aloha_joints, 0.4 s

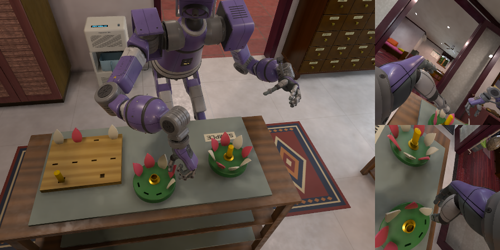R joints 105 40 -60 88 -115 90 160, 597 -212 847, -3 -47 -88, 54 74 -41, 27, tips 14 26 124, 24 68 126, 7 68 125, -10 41 61. L joints 13 26 34 128 108 -43 11, 436 254 946, 40 -91 -12, -86 -33 -38, 96, tips 15 12 123, 21 -106 124, 4 -106 125, -13 -107 122. Torso joints 299. Base. Camera 1055 -346 1612, -63 23 -74, 30 95 3
[0.235, 0.459, 0.597, 2.237, 1.878, -0.747, 0.190, 1.00, 0.015, 0.012, 0.123, 0.021, -0.106, 0.124, 0.004, -0.106, 0.125, -0.013, -0.107, 0.122, 1.829, 0.692, -1.042, 1.538, -2.002, 1.578, 2.787, 0.29, 0.014, 0.026, 0.124, 0.024, 0.068, 0.126, 0.007, 0.068, 0.125, -0.010, 0.041, 0.061, 0.299, 0.000, 0.000, 0.000]

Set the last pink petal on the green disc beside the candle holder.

[0.234, 0.459, 0.597, 2.237, 1.878, -0.747, 0.191, 1.00, 0.015, 0.012, 0.123, 0.021, -0.106, 0.124, 0.004, -0.106, 0.125, -0.013, -0.107, 0.122, 1.759, 0.888, -0.997, 1.731, -1.859, 1.554, 2.483, 0.33, 0.015, 0.023, 0.124, 0.024, 0.070, 0.125, 0.007, 0.071, 0.125, -0.010, 0.041, 0.066, 0.299, 0.000, 0.000, 0.000]
